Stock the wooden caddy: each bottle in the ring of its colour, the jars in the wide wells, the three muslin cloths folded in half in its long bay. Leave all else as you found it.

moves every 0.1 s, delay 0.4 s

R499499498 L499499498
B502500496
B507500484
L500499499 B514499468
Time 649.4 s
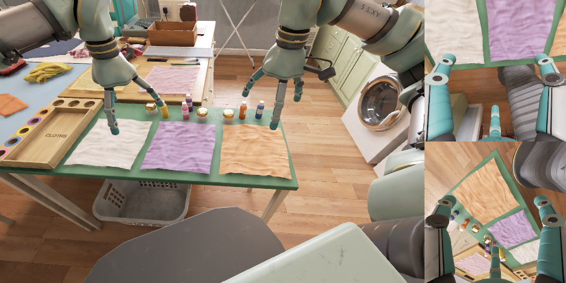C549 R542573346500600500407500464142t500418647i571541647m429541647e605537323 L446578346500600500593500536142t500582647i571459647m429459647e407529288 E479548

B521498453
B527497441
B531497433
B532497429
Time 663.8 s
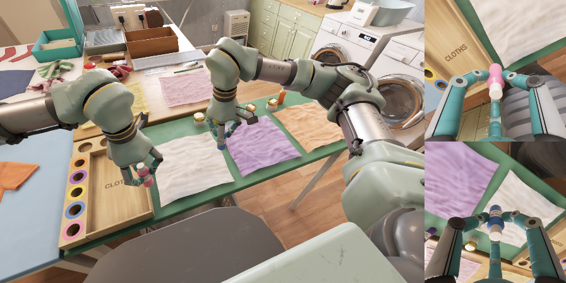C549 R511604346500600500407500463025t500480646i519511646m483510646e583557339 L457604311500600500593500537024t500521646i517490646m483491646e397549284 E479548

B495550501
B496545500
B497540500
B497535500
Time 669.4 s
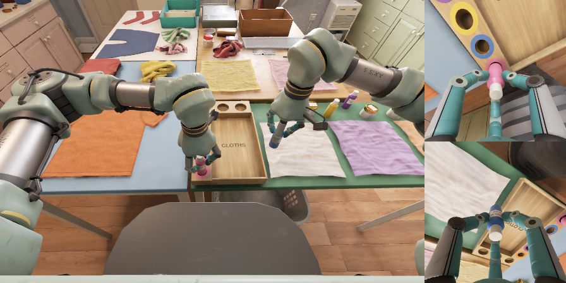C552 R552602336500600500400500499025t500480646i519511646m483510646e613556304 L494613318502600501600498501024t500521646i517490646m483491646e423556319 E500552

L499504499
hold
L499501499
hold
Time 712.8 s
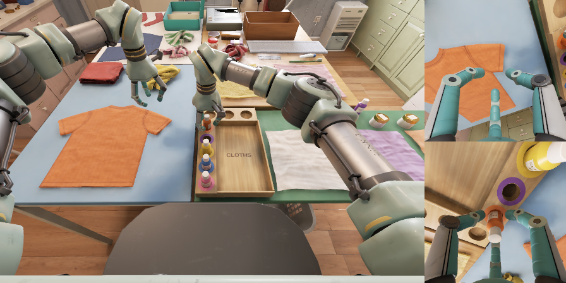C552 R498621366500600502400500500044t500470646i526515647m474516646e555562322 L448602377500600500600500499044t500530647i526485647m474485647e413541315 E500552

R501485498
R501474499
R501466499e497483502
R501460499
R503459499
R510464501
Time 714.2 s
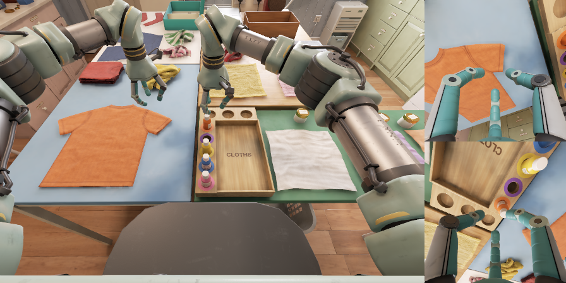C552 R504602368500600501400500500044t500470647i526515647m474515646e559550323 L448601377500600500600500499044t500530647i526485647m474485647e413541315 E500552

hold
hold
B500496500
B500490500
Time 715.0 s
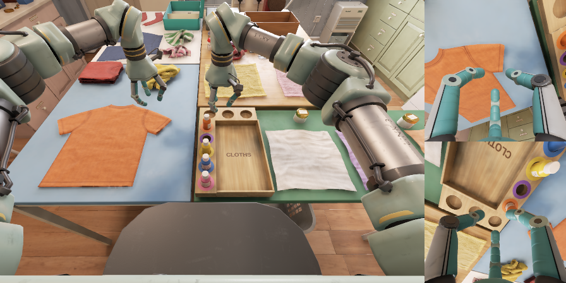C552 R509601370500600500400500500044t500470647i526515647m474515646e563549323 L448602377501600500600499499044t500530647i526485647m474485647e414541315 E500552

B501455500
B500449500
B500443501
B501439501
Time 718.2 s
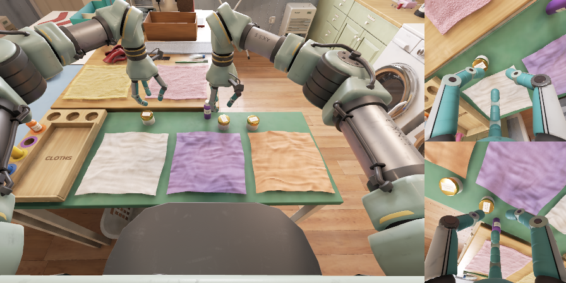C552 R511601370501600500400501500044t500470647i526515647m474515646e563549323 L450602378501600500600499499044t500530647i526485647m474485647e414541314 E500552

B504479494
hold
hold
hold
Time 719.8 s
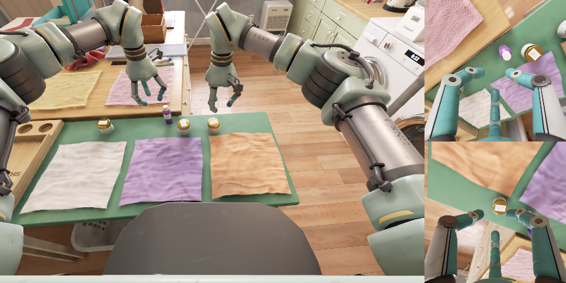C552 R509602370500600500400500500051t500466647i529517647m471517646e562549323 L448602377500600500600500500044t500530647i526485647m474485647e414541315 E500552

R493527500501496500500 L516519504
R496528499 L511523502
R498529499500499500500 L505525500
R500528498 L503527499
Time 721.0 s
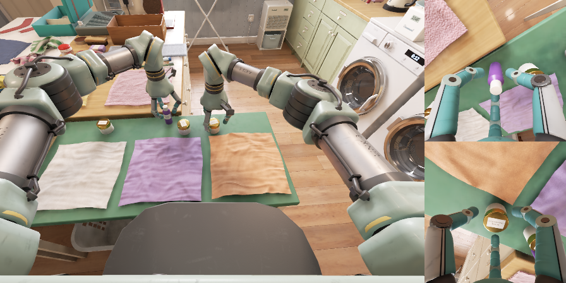C552 R504625370500600500400500493068t500458647i536521647m463521646e556563322 L457621380500600500600500507044t500530647i526485647m474485647e423553319 E500552

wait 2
Rt500504500i496498500m503498500 Lt500496500i496502500m504502500
R500499499t500505500i495497500m504498500 L501498498t500495500i495503500m504503500
Rt500505500 Lt500495500m504503500
Rt500505500i495497500m504498500 Lt500495500i495503500m504503500
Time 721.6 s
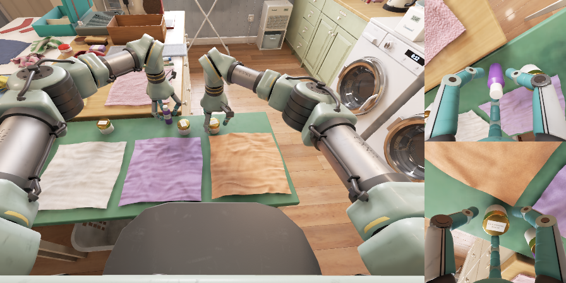C552 R504627370500600500400500493068t500458647i536521647m463521646e556565322 L457622380500600500600500507044t500530647i526485647m474485647e423554319 E500552

Rt500505500i495497500m504498500 Lt500495500i495503500m504502500
Rt500505500i495497500m504498500 Lt500495500i495503500m505502500
Rt500505500i495497500m504498500 Lt500495500i495503500m505502500
Rt500505500i495497500m504498500 Lt500499499i498501499m501500499
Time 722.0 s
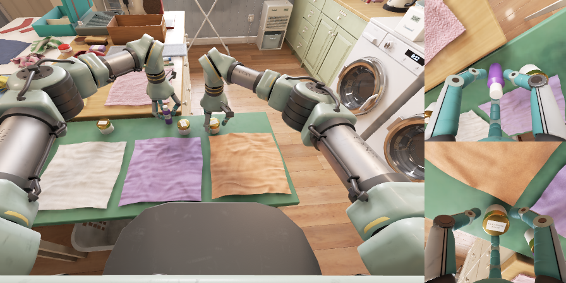C552 R504627370500600500400500493059t500463647i532518647m467519646e556565322 L457622380500600500600500507034t500525647i522488647m478487647e423554319 E500552

Rt500505500i499500499m504498500 L501499498t500494497i492504496m506504496
Rt500500499m504498500 Lt500490495i486508492m513508493
Rt500503499i495497498m502498499 Lt500486494i482510490m517510491
Rt500507497i488492496m508495497 Li483510491m516509492
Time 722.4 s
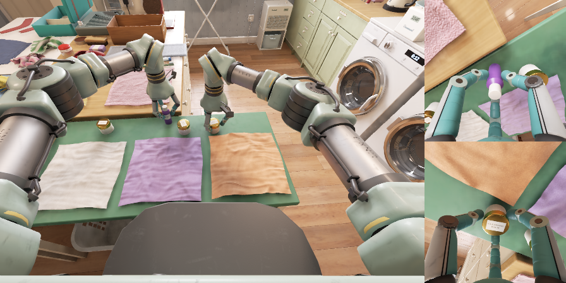C552 R504627370500600500400500493047t500469647i527515647m471517646e555565322 L457622380500600500600500507027t500521647i519489648m481489647e423554319 E500552

Rt500513496i482489493m514492494
Rt500514496i482489493m516491494 Lt500491496i489507494m511506495
Rt500514495i483490493
hold
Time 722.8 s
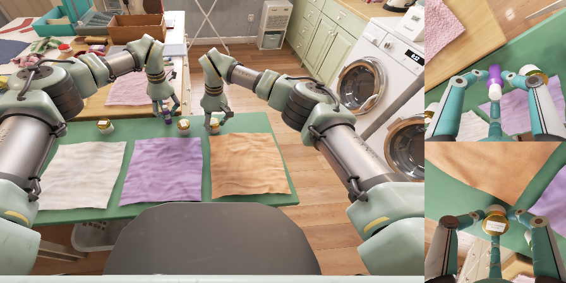C552 R504627370500600500400500493044t500470646i526515646m473516646e556565321 L457622380500600500600500507024t500520646i517490646m482490646e423554318 E500552

Rm516491494
hold
hold
hold
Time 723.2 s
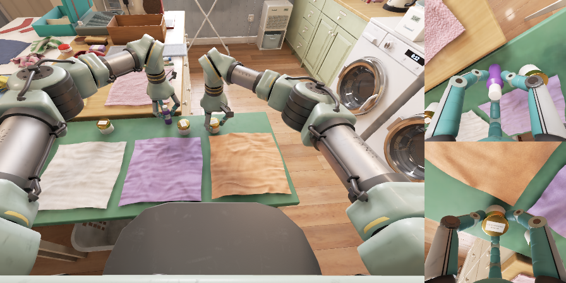C552 R504627370500600500400500493042t500472646i524514646m474515646e556565321 L457622380500600500600500507025t500520646i518490646m482489646e423554318 E500552

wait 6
R500492498 L501491498
R500485498 L501482498
R501473498 L500467498
R502465499 L501457498
R506462499 L505453496
R512465500500501500500 L510455493
R522474502500502500500 L520465487500502500500t500490496i486508494m512508495
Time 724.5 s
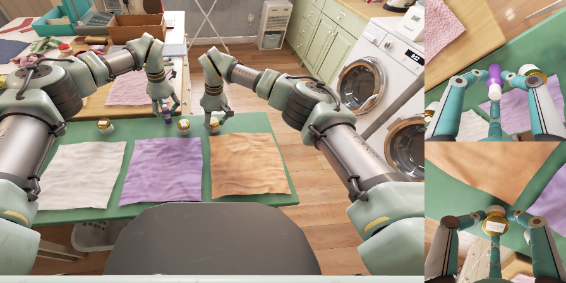C552 R504626370500600500400500493042t500472646i524514646m474515646e556564322 L457621380500600500600500507025t500520646i518490646m482489646e423553318 E500552

R530482504500503500500 L530476481500503500500t500489495i485509492m514509493
R537489505500504500500 L539486476500504501500t500487494i483510491m516510492
R542492506500504500500i484489493 L544490473500504501500
R544494506500504500500 L546493472500504500500e515502504
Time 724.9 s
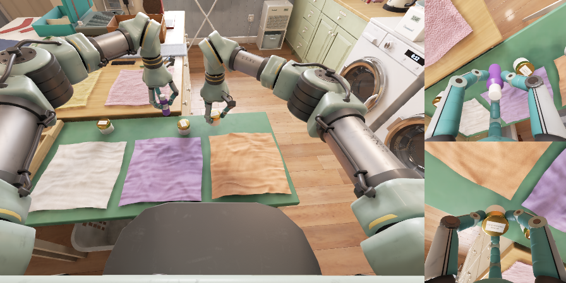C552 R505615371500600500400500493042t500472646i524514646m474515646e558557323 L458608380500600500600500507025t500520646i518490646m482489646e422545318 E500552

R544495507500504500500 L546494471500504500500
R544495507500504500500 L547494471500504500500
R543495507500504500500 L546494471500504500500
R543495506500504500500 L546494471500504500500
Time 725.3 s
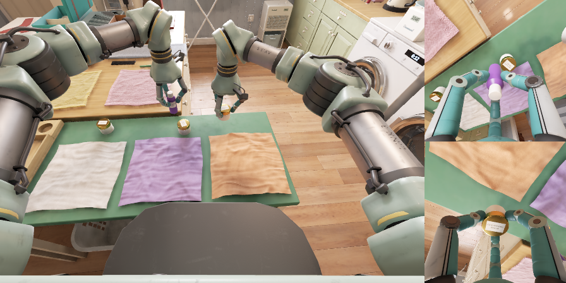C552 R515611373500600500400500497042t500472646i524514646m474515646e566554322 L469602374500600500600500504024t500520646i517490646m482490646e424541318 E500552

R543495506500504500500 L546495471500504500500
R544495506500504500500 L546495471500505500500
R543495506500504500500 L545495472500505500500
R540495506500504500500 L542494473
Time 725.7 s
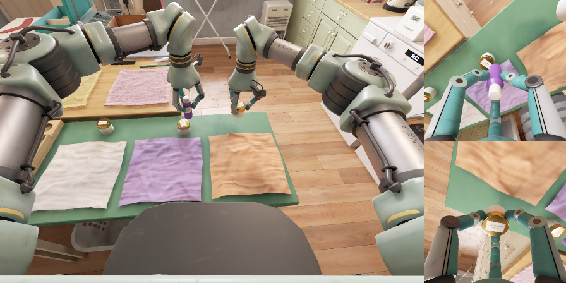C552 R529610375500600500400500501042t500472646i524514646m474515646e575553321 L483600365500600500600500499024t500520646i517490646m482490646e429541320 E500552

R536495505500504500500 L538495476499503500500
R528496504 L529496481499503499500
R520497502500502499500 L521497486
R511498501 L512497491
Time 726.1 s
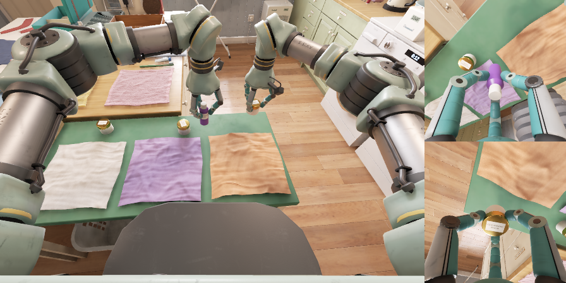C552 R542609378500600500400500505042t500472646i524514646m474515646e583552319 L498599357499600501600501494024t500520646i517490646m482490646e437540321 E500552

hold
hold
L499498498501500500500
hold
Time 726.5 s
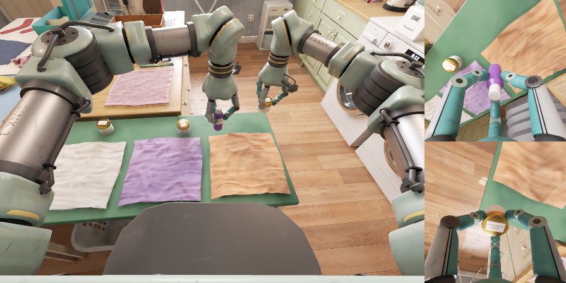C552 R552608380500600500400500509042t500472646i524514646m474515646e587551318 L508598350500600500600500491024t500520646i517490646m482490646e444539322 E500552

hold
R499498498
L499499499
hold
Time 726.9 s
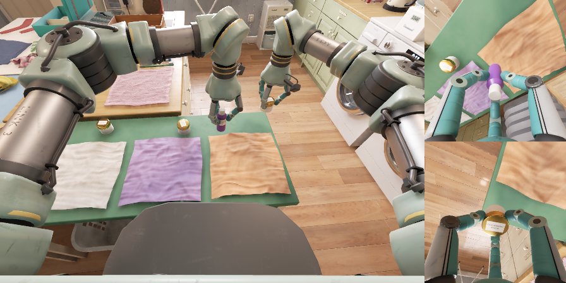C552 R554608380500600500400500509042t500472646i524514646m474515646e587551318 L510598349500600500600500490024t500520646i517490646m482490646e445539322 E500552

R498498498 L498499499
R497498498 L497499499
hold
L498499499
hold
R499498498
hold
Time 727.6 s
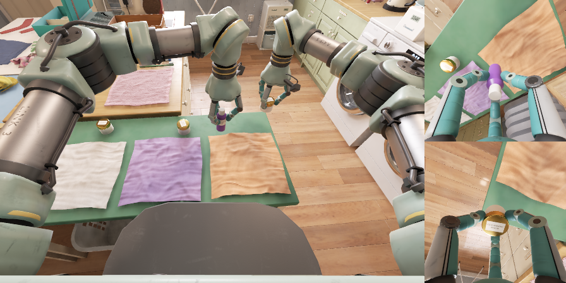C552 R554608380500600500400500509042t500472646i524514646m474515646e587551318 L510598349500600500600500490024t500520646i517490646m482490646e445539322 E500552

hold
B499503502
B498513508
L498498498500500500500 B495528518
B492542527
R490496497501500499500 B489552533
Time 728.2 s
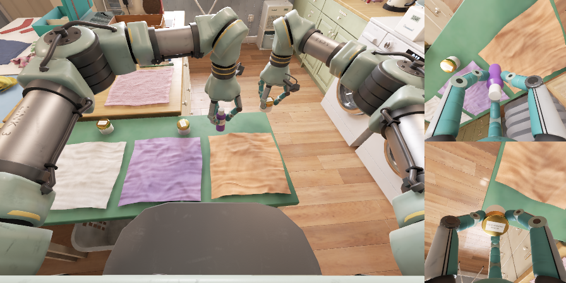C552 R553608380500600500400500509042t500472646i524514646m474515646e587551318 L509598350500600500600500490024t500520646i517490646m482490646e444539322 E500552

B488556536
B489555535
R505499498 B490548531
B492536523
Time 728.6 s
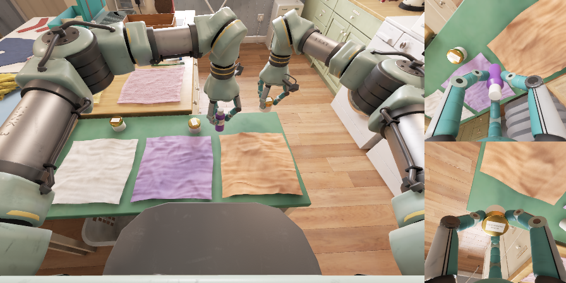C552 R551608380500600499400500509042t500472646i524514646m474515646e584550317 L508598349499600500600501490024t500520646i517490646m482490646e440539321 E500552

B496521514
R506500499 B499508505
B501505501
L502500500 B501511500
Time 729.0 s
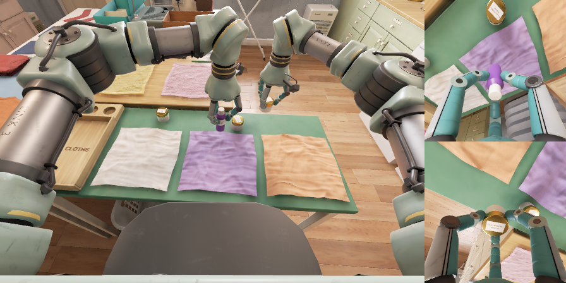C552 R554607380501600500400501509042t500472646i524514646m474515646e590551318 L510598349500600500600500490024t500520646i517490646m482490646e447539322 E500552

R497498498500500500500 Li484510492m516509492 B502520500
Ri484490494m516490493 B503528500
B504536501
B504542501
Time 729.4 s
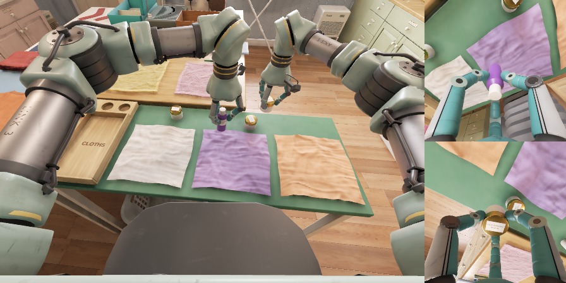C552 R554608380500600500400500510042t500472646i524514646m474515646e588551318 L510598350500600500600500490024t500520646i517490646m482490646e446539322 E500552

B505548500
B506553500
B506557500
B506561501
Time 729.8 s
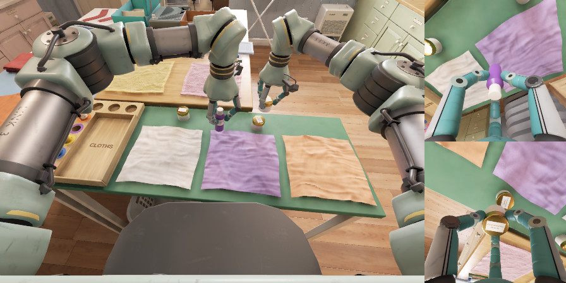C552 R552608380500600500400500509042t500472646i525514647m474515646e586551318 L508598350500600500600500490024t500520646i517490647m482490646e443539322 E500552

R497497498 B507566501
B508569501
B508571501
B507572501
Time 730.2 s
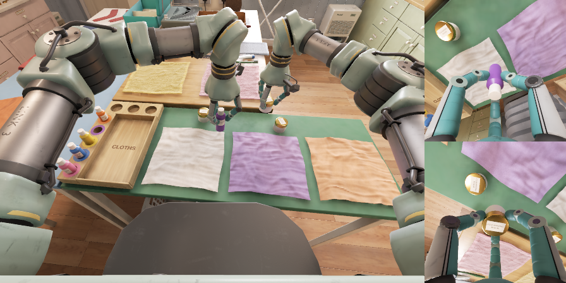C552 R553608380500600500400500510042t500472646i525514647m474515646e587551318 L509598350499600500600501490024t500520646i517490647m482490646e444539322 E500552

B507573501
B508573501
B508572501
B507570501
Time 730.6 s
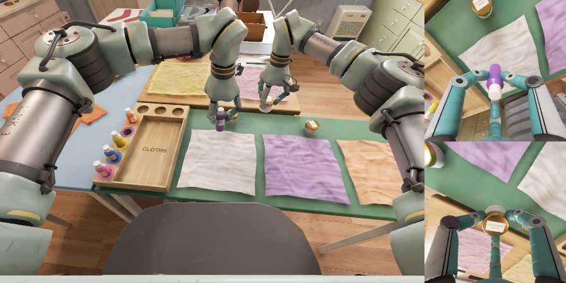C552 R553608380500600500400500510042t500472646i525514647m474515646e587551318 L509598350500600500600500490024t500520646i517490647m482490646e444539322 E500552

B507567501
B507563501
B506559501
B506555500
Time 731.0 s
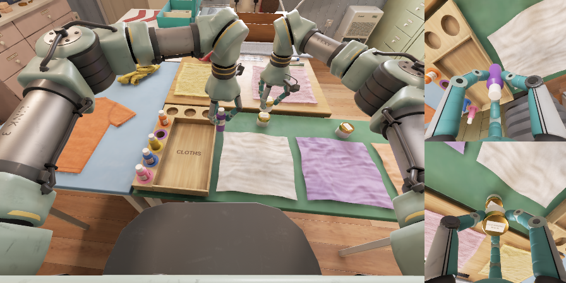C552 R553608380500600500400500510042t500472646i525514647m474515646e588551318 L509598350500600500600500490024t500520646i517490647m482490646e445539322 E500552

B505550500
B505544501
B504538501
B503531500
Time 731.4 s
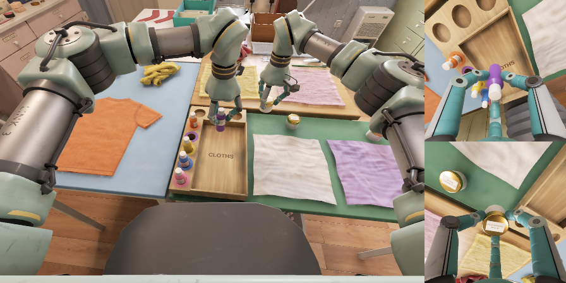C552 R554608380500600500400500510042t500472646i525514647m474515646e588551317 L510598349500600500600500490024t500520646i517490647m482490646e445539322 E500552

B502523500
B502516500
B501508500
hold
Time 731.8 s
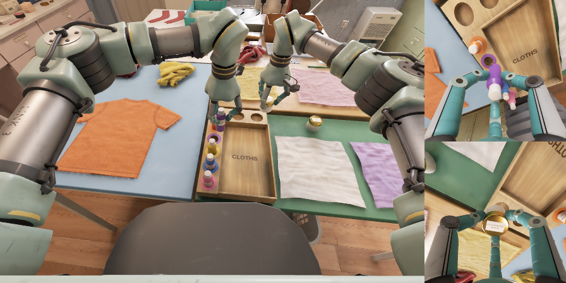C552 R554608380500600500400500510042t500472646i525514647m474515646e589551317 L510598349500600500600500490024t500520646i517490647m482490646e445539322 E500552

hold
hold
hold
hold
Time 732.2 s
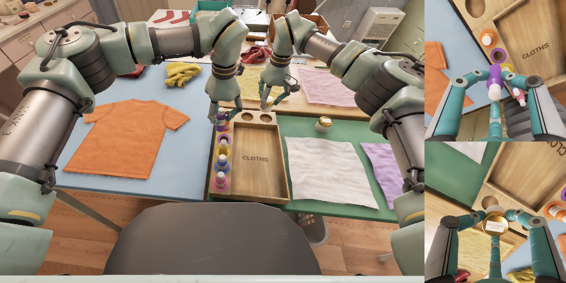C552 R554608380500600500400500510042t500472646i525514647m474515646e589551317 L510598349500600500600500490024t500520646i517490647m482490646e446539322 E500552

hold
hold
hold
hold
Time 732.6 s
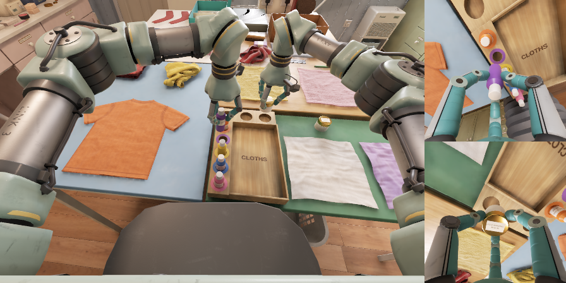C552 R553608380500600500400500510042t500472646i525514647m474515646e587551318 L509598350500600500600500490024t500520646i517490647m482490646e444539322 E500552

R501500498 L501501499
R502503499 L502504500
R504507500500501500500 L504510501500501499500
R506510500 L506514502
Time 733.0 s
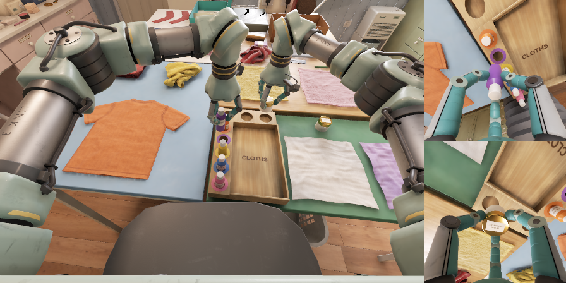C552 R553608380500600500400500510042t500472646i525514647m474515646e588551317 L509598350500600500600500490024t500520646i517490647m482490646e445539322 E500552

R507512500499501500500 L507518502500501498500
R506513500 L506519502500501499500
R504514500500501499500 L504519500500501499500
R502515499 L502520499
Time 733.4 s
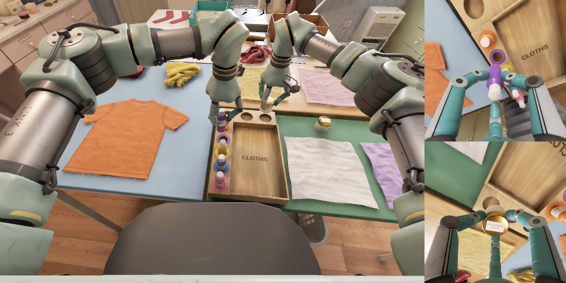C552 R554609380500600500400500510042t500472646i525514647m474515646e588552317 L510600350500600500600500490024t500520646i517490647m482490646e445540322 E500552

R501514499 L500519499
R500512499500500500500 L499517499
R499509499 L499513499
R499506498 L499509499
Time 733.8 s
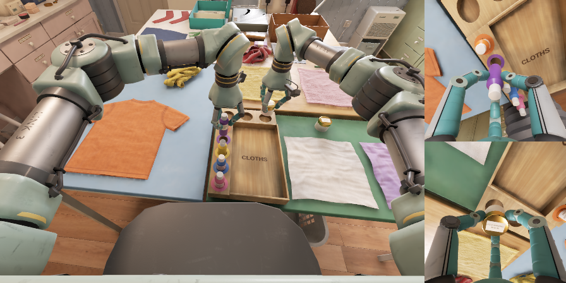C552 R556613381500600499401500511042t500472646i525514647m474515646e588554317 L512606351501600500599499489024t500520646i517490647m482490646e447544322 E500552

R499503498
hold
hold
L499499498
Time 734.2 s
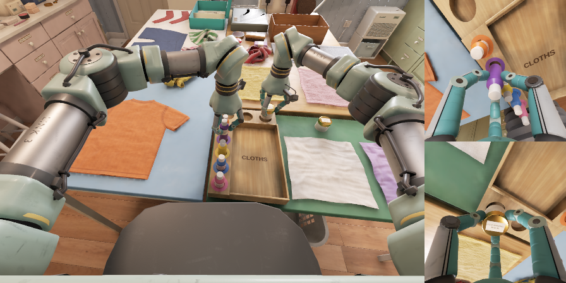C552 R557618381500600499401501511042t500472646i525514647m474515646e588557317 L513612351501600500599499489024t500520646i517490647m482490646e447548322 E500552

Li483509491m515510491
hold
hold
hold
hold
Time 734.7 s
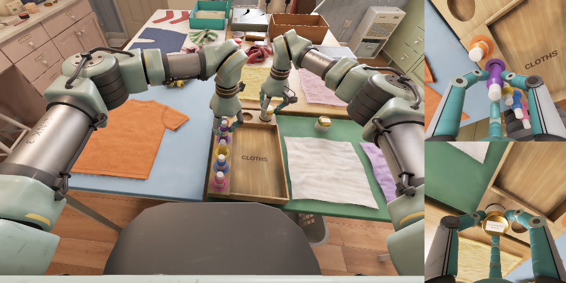C552 R557619381500600499401500511042t500472646i525514647m474515646e588558317 L513613351501600500599499489024t500520646i517490647m482490646e447549322 E500552

hold
L498498498
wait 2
L499498499
Rt500512496i483490493
hold
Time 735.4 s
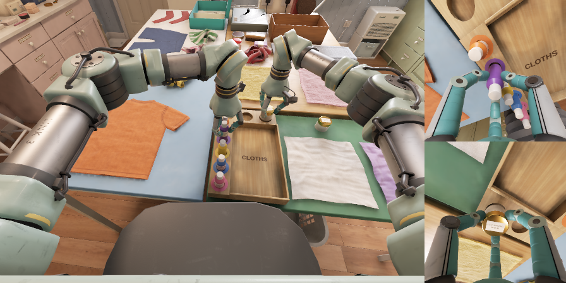C552 R557619381500600499401500511042t500472646i525514647m474515646e588558317 L513613351501600500599499489024t500520646i517490646m482490646e447549322 E500552

hold
L500499499
L500500499
L500501499
L500502499
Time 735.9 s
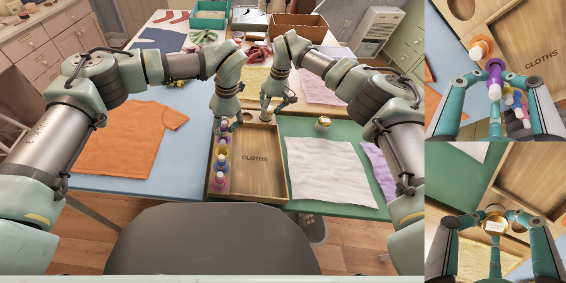C552 R557619381500600499401500511042t500472646i524514647m474515646e588558317 L512613351501600500599499489024t500520646i517490646m482490646e447549322 E500552

L499503499
L499503498
L499504498
L499503499i484510491m516509492
L499502499
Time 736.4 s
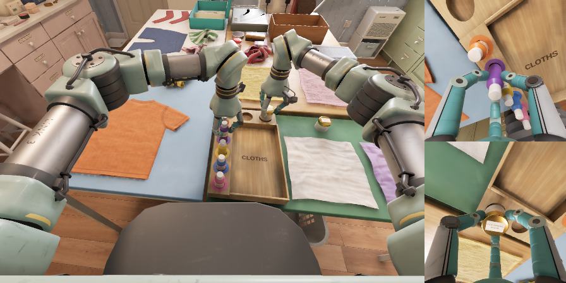C552 R557619381500600499401500511042t500472646i524514647m474515646e588558317 L513614351501600500599499489024t500520646i517490646m482490646e447550322 E500552

hold
hold
hold
L499500498
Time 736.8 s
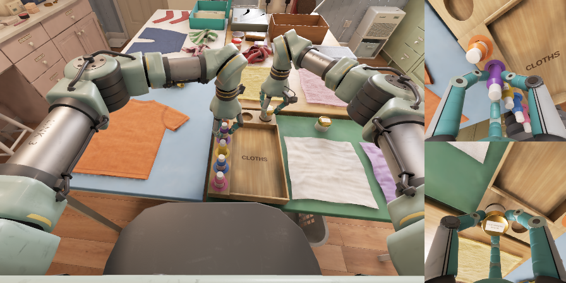C552 R557619381500600499401500511042t500472646i524514647m474515646e588558317 L513616351501600500599499489024t500520646i517490646m482490646e447551322 E500552

L499502498
L499505499
L499507499
L499508499
L499508499
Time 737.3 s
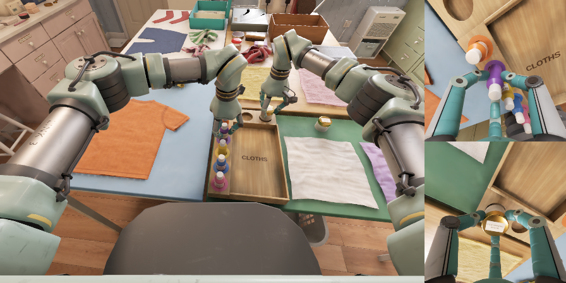C552 R557619381500600499401500511042t500472646i524514647m474515646e588558317 L513616351501600500599499489024t500520646i517490646m482490646e448551322 E500552

L499506499
L499504499
hold
hold
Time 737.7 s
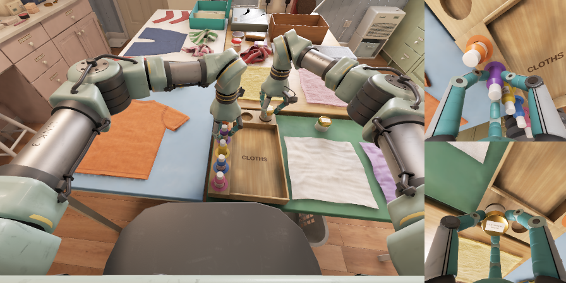C552 R557619381500600499401500511042t500472646i524514647m474515646e588558317 L513619351501600500599499489024t500520646i517490646m482490646e448553322 E500552

hold
Lt500494497i491505496m508505496
Lt500499500i499500500m501500500
Lt500501500i501499500m499499500
Lt500502500i502499500m498499500
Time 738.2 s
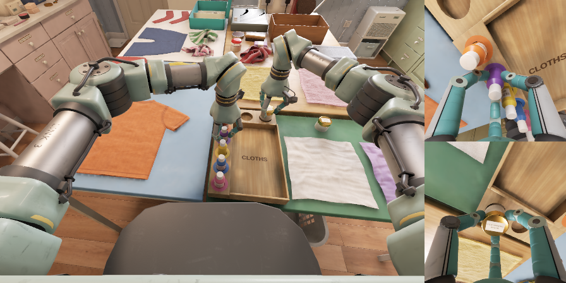C552 R557619381500600499401500511042t500472646i524514647m474515646e588558317 L513620351501600500599499489024t500520646i517490646m482490646e448554322 E500552

Lt500504500i503498500m497498500
Lt500507500i507496500m494496500
hold
Lt500504500m497498500
hold
Lt500501500
hold
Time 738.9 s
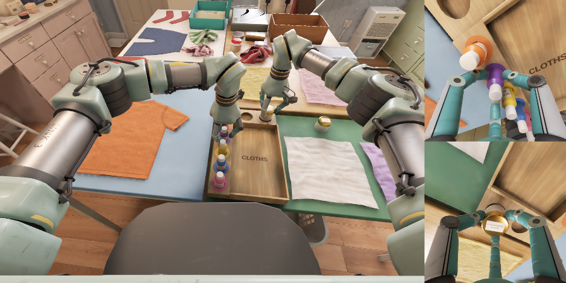C552 R557619381500600499401500511042t500472646i524514647m474515646e587558317 L513621351501600500599499489034t500525647i521488647m478487646e448554322 E500552

Lm499500500
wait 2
R499499498
R499500498
R499501498
R499502498
R499503498
R499504498
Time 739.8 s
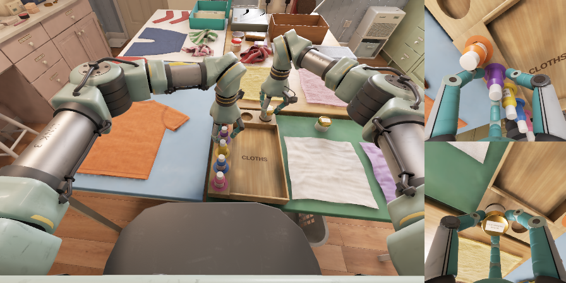C552 R557619381500600499401500511042t500472646i524514647m474515646e588558317 L513620351501600500599499489043t500529647i526485647m474485646e448554322 E500552

R499504498
R499504498
hold
hold
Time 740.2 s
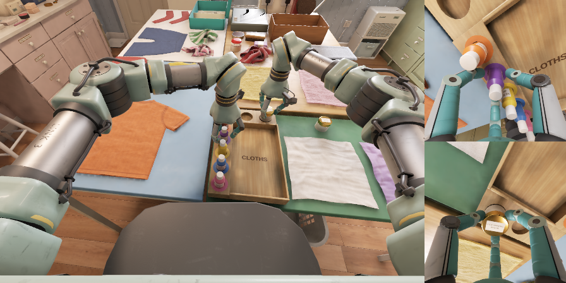C552 R557621381500600499401500511042t500472646i524514647m474515646e588558317 L513620351501600500599499489043t500529647i526485647m474485646e448554322 E500552

hold
hold
R499500498
R499502499
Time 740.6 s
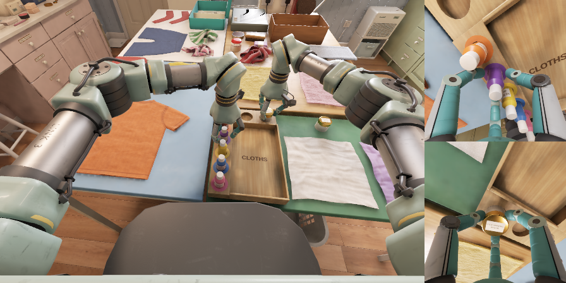C552 R557622381500600499401500511042t500472646i524514647m474515646e587559317 L513620351501600500599499489043t500529647i526485647m474485646e448554322 E500552

R499504499
R499504499
R499504498
hold
R499501498
hold
